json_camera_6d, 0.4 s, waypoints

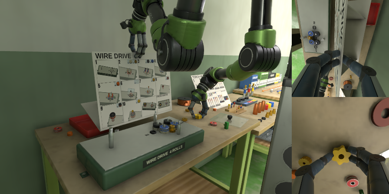R 292 103 1027, -2 97 24, 95 -5 32, 32, tips 0 -24 145, 12 25 146, -12 25 147. L -40 -186 796, -2 97 24, -64 -20 74, 0, tips 0 8 145, 12 -8 146, -12 -7 146. Base. Camera 360, 3 -97 -24
{"right": {"position": [0.292, 0.103, 1.027], "rotation": [-0.320, -0.235, 0.918, 0.947, -0.054, 0.317], "gripper": 0.032, "thumb": [0.000, -0.024, 0.145], "index": [0.012, 0.025, 0.146], "middle": [-0.012, 0.025, 0.147]}, "left": {"position": [-0.040, -0.186, 0.796], "rotation": [-0.767, 0.134, -0.627, -0.641, -0.199, 0.742], "gripper": 0.000, "thumb": [0.000, 0.008, 0.145], "index": [0.012, -0.008, 0.146], "middle": [-0.012, -0.007, 0.146]}, "base": [0.000, 0.000, 0.000]}

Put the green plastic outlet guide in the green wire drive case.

{"right": {"position": [0.292, 0.105, 1.027], "rotation": [-0.323, -0.241, 0.915, 0.946, -0.056, 0.319], "gripper": 0.017, "thumb": [0.000, -0.014, 0.142], "index": [0.012, 0.016, 0.144], "middle": [-0.012, 0.016, 0.144]}, "left": {"position": [-0.040, -0.187, 0.796], "rotation": [-0.767, 0.134, -0.627, -0.641, -0.199, 0.741], "gripper": 0.000, "thumb": [0.000, -0.004, 0.139], "index": [0.012, 0.001, 0.142], "middle": [-0.012, 0.005, 0.140]}, "base": [0.000, 0.000, 0.000]}
